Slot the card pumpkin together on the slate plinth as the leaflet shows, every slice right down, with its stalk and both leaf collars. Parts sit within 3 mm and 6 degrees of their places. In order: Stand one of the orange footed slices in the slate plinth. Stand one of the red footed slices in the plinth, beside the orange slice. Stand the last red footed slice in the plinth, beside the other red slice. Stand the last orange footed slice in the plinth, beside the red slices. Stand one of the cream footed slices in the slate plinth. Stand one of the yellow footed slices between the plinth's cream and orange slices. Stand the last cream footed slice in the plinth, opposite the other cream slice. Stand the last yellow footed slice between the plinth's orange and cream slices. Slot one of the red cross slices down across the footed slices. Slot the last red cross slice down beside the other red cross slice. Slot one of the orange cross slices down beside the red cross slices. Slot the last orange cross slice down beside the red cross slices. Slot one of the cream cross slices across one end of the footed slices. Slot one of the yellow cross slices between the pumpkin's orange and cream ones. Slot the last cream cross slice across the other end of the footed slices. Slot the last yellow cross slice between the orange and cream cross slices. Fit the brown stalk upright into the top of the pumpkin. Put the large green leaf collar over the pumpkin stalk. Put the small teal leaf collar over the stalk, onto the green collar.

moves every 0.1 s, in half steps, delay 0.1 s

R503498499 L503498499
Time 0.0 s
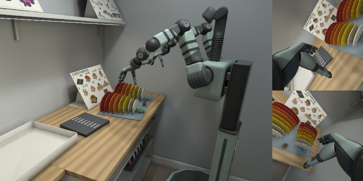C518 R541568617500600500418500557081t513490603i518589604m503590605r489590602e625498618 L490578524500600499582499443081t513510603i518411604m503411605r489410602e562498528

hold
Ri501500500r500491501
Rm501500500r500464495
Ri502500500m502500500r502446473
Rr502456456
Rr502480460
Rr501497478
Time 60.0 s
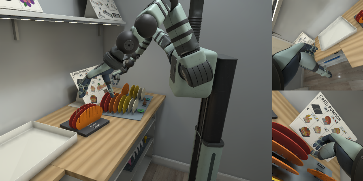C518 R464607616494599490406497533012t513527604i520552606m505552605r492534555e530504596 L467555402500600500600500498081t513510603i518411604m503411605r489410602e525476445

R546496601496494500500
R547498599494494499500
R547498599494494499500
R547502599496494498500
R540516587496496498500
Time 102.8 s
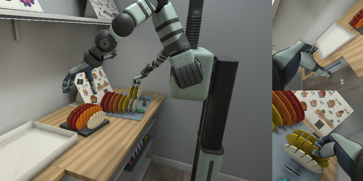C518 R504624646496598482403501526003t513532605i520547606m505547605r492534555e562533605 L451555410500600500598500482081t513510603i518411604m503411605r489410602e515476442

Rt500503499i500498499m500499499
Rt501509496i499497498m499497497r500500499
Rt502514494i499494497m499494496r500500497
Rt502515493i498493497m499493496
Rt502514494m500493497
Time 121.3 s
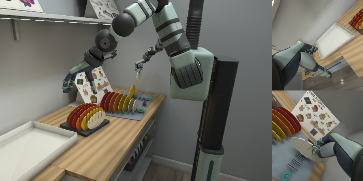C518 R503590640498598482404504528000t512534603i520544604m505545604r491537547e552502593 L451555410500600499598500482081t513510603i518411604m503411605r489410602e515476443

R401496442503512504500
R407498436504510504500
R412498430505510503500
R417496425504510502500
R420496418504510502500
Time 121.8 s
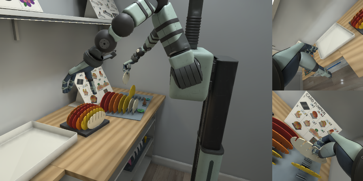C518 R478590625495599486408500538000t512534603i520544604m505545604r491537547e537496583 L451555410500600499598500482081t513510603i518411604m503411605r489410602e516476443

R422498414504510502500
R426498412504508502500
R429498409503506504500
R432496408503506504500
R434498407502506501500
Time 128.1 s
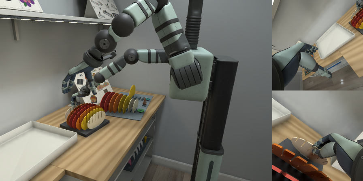C518 R405626533483598488416492553000t512533603i519544605m504545604r491537547e494541526 L451556410500600500598500482081t513510603i518411604m503411605r489410602e516476443

hold
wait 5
Rt500506498i500497499m500497498
Rt499500500i500499500m500499500
R504498502t500499500i500501500m500501500
hold
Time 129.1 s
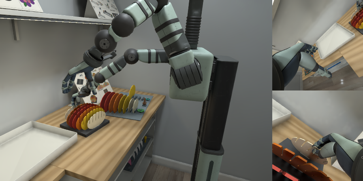C518 R405626533483598487416493553001t511532604i520545605m504545604r491537547e494540527 L451556410500600500598500482081t513510603i518411604m503411605r489410602e516476443

Rt500500499i500502500m500501500
Rt500499500m500502500
Rt500497500i500503500m500503500
hold
Ri500504500r500499503
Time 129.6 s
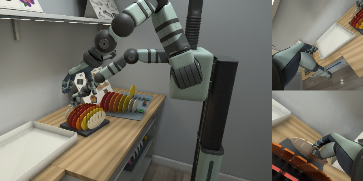C518 R405627533483598487416493553005t511530604i519547605m504548604r491537547e493540527 L451556410500600500598499482081t513510603i518411604m503411605r489410602e516476443

R503496499t501499501m500502501r500499504
Rt501499501i500503500m501502501r500499504
Rm501502501r500499505
R504496502t501499500
Rr500499504
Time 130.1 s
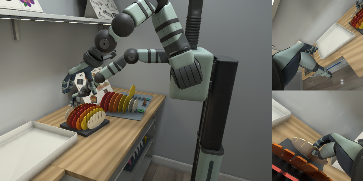C518 R405626532483598487416493553011t512528604i519551605m505551605r491535553e494540527 L451556410500600500598500482081t513510603i518411604m503411605r489410602e516476443

R504486502
R504466502
R504444502
R504432500
R511432510500498500500m500501500
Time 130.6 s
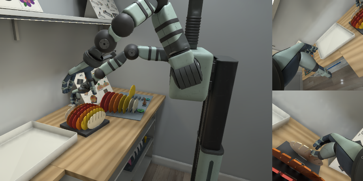C518 R405616533483598487416492553011t513527604i519552605m505551605r491534555e494531527 L451556410500600500598499482081t513510603i518411604m503411605r489410602e516476443

R524438528
R543456553500496500500
R561478575498494499500
R572494589499494497500
R574498593499494497500
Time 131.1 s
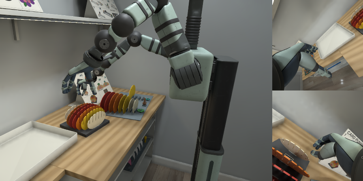C518 R417607547484598487414493550012t513527604i519552605m505552605r491534555e499514536 L451556410500600500598499482081t513510603i518411604m503411605r489410602e516476443

R573500592499492497500
R573498592499492497500
R574498590499494497500e523480561
R574498590498494499500e526484560
R574498590498492499500
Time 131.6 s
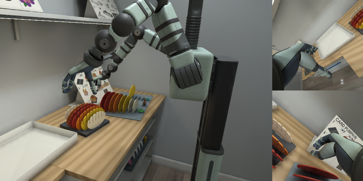C518 R436607571487598485411495545012t513527604i519552605m505552605r491534555e505506553 L451555410500600500598500482081t513510603i518411604m503411605r489410602e516475443

R574500590499492497500
R573498592499494497500
R574498590499494497500
R572498589501492498500
R572500589501492498500
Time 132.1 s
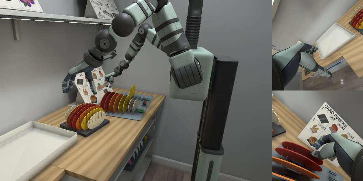C518 R455607596490598484408497539012t513527604i519552605m505552605r491534555e515505570 L451555410500600500598500482081t513510603i518411604m503411605r489410602e516476443

R574498590500494500500
R574498590498494499500
R572498589499494497500
R572498589501494498500
R573498587501492498500
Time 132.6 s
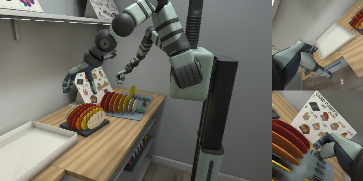C518 R472607618492598483406498534012t513527604i519552605m505552605r491534555e525508583 L451555410500600500598500482081t513510603i518411604m503411605r489410602e516476443

R573498587499492497500
R573498587499494497500
R573498587500494500500
R565512577500494500500
R549536558501496498500
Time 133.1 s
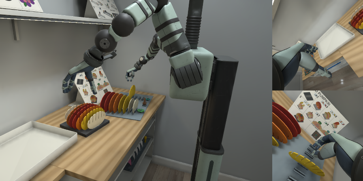C518 R492608643495598482404500527012t513527604i519552605m505552605r491534555e543522598 L451555410500600500598500482081t513510603i518411604m503411605r489410602e515476443

R532550538
R516550517
R505534503
R500514496
hold
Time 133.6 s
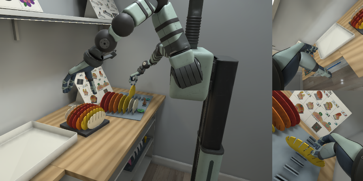C518 R496619649496598482403501526012t513527604i519552605m505552605r491534555e547534602 L451555410500600499598499482081t513510603i518411604m503411605r489410602e515476442

hold
hold
hold
hold
R501496494
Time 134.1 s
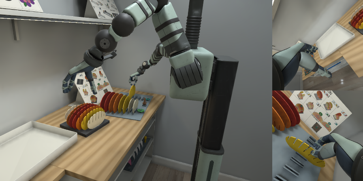C518 R496619649496598482403501526012t513527604i519552605m505552605r491534555e547535602 L451555410500600500598500482081t513510603i518411604m503411605r489410602e515476443

R499496493
hold
R502498496
hold
hold
R502506496
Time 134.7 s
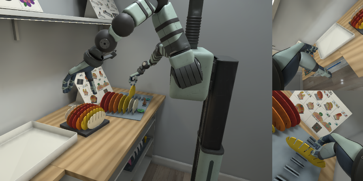C518 R496619648496598482403501526012t513527604i519552605m505552605r491534555e546534602 L451555410500600500598500482081t513510603i518411604m503411605r489410602e515476443

R502516496500498500500
R502522496t500501500
R504522497t500506498i500498499m500498499r500500499
R504514497502500501500t500502500i500498500m500498500r501500500
Rt500503500i500499500m500499500
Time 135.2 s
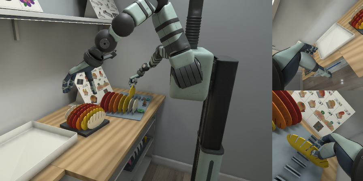C518 R496624648496598482403501525008t513530603i519551605m505551604r491534555e547539602 L451555410500600500598499482081t513510603i518411604m503411605r489410602e515476443

R502498496t501506498i500497499m500497499r500500498
Rt500499501i500499501m500499501r500500501
Rt500501501i500497501m500496501
hold
Rt500503501i500494500m500495500
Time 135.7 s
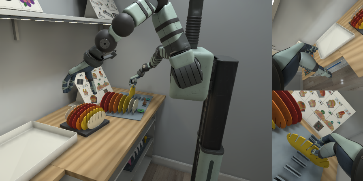C518 R496624648496598482403500525003t513532604i520548606m505547606r492534556e547540602 L451555410500600500598500482081t513510603i518411604m503411605r489410602e515476442

Rt500505500i500494500m500495500
Rt500504499i500498499m500498499r500500499
Rt501510495i499496497m499496497r500500498
Rt501516493i498494497m499494496r500500497
Ri498494496
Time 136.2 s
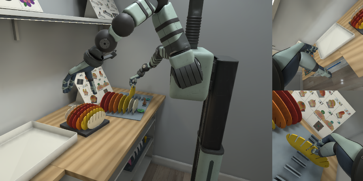C518 R496624648496598482403501525000t513534604i520545606m505545605r492534554e547540602 L451555410500600500598500482081t513510603i518411604m503411605r489410602e515476443

Rt502516494i498493497m500493497r500500498
R502482496r500500498
R502462496t502515494i499492497r500500498
R500440496m499492496r500500498
R500424496
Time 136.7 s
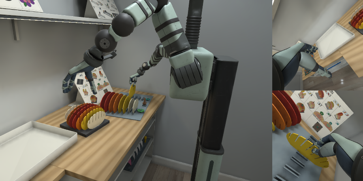C518 R496618648496598483403500525000t513534604i520545605m506545605r492534551e546534602 L451555410500600499598500482081t513510603i518411604m503411605r489410602e515476442

R502412496r500500498
R504406496
R503406495
R502408496r500501498
R502422496
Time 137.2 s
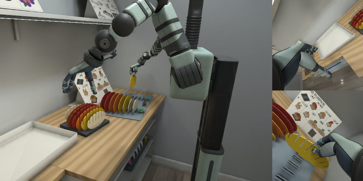C518 R496595648496598483403500525000t513534604i520545605m506545605r492534549e547516598 L451555410500600500598500482081t513510603i518411604m503411605r489410602e515476443

R502440496
R501464498
Rr499501499
hold
hold
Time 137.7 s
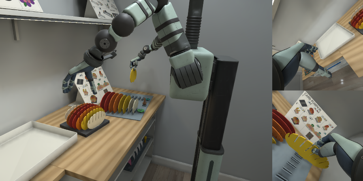C518 R496586648496598482403500525000t513534604i520545605m506545605r492536547e548512597 L451555410500600500598500482081t513510603i518411604m503411605r489410602e515476443

R491498469502502501500
R479498438503506504500
R468494412503508504500
R463494399503510504500
R462496392505510503500
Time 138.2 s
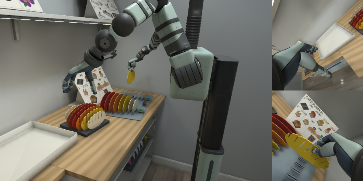C518 R490586635493598484404498529000t513534604i520545605m506545605r491536547e541503590 L451555410500600499598500482081t513510603i518411604m503411605r489410602e515476442

R465500391504510502500
R465500391503508504500
R465500391503508504500
R463498390504508502500
R464498388502506501500
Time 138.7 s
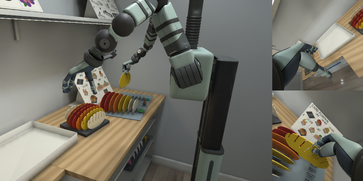C518 R479587604489599489408494538000t513534604i520545605m506545605r491536547e528488565 L451555410500600499598500482081t513510603i518411604m503411605r489410602e515476443

R464498388502506501500
R463498390502506501500
R462498392502506501500e464494397
R461498394501504503500e468500390
R458500392502504501500e476504390
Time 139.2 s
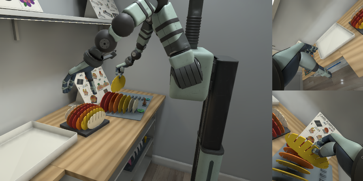C518 R469586576487599492410492543000t513534604i520545605m506545605r491536547e520484540 L451556410500600500598499482081t513510603i518411604m503411605r489410602e516476443

R454500395502504501500e493500411
R451500397504504502500e503496439
R446500402503504504500e504498460
R439498407501504503500e498504477
R432498413502504501500e488512492
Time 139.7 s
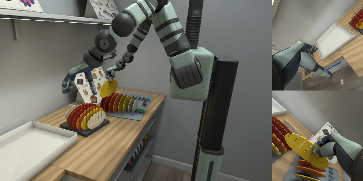C518 R454587549485599494412489546000t513534604i520545605m506545605r491536547e519484524 L451556410500600500598500482081t513510603i518411604m503411605r489410602e515476443

R423498421502504501500e475522505
R414498430502504501500e463534511
R406498442e456544512
R401498453501502503500e452556503
R398500463501502503500e449566490
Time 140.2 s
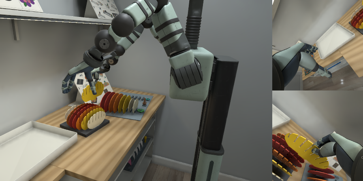C518 R433586532485599496413489548000t513534604i520545605m506545605r491536547e513490525 L451556410500600500598500482081t513510603i518411604m503411605r489410602e515476443

R401506471502502501500
R419528482
R442556491501502503500e453588504
R470576501
R491586509
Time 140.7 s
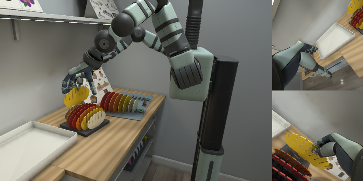C518 R411598526485599497414488550000t513534604i520545605m506545605r491536547e499513524 L451556409500600500598500482081t513510603i518411604m503411605r489410602e516476443

R500590509
R504588506
R503572504
R503552504
R503528504
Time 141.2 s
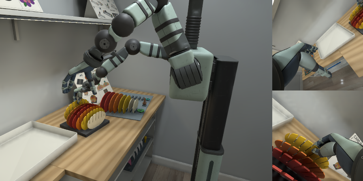C518 R411618528484599497414487550000t513534604i520545605m506545605r491536547e495529524 L451556410500600500598500482081t513510603i518411604m503411605r489410602e516476443

hold
hold
hold
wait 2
R503498504
R504498506
